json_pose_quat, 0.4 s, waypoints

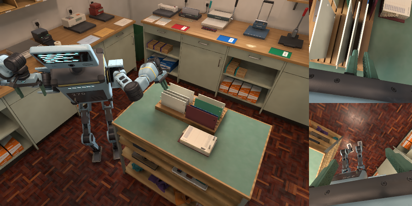R 381 -201 434, 0 0 -100, 0 -100 0, 110. L 183 591 219, 31 38 -87, 74 -67 -3, 13. Base. Camera 1314 334 1166, -72 11 -69, 15 99 0
{"right": {"position": [0.381, -0.201, 0.434], "rotation": [0.000, -1.000, 0.000, 0.000], "gripper": 0.110}, "left": {"position": [0.183, 0.591, 0.219], "rotation": [0.117, -0.884, -0.390, -0.229], "gripper": 0.013}, "base": [0.000, 0.000, 0.000]}

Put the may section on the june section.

{"right": {"position": [0.382, -0.202, 0.434]}, "left": {"position": [0.176, 0.590, 0.125], "rotation": [0.106, -0.883, -0.392, -0.233]}}
